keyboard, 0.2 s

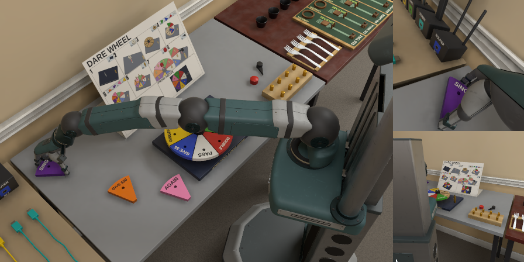R -477 1209 805, -1 99 -15, -96 3 28, 62, tips 16 -6 125, 15 99 126, 7 44 68. Base. Camera 1224, 0 78 62, 100 1 0

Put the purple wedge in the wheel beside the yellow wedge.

> d1 i6 q10 l1 x15 middle 0 0 -2
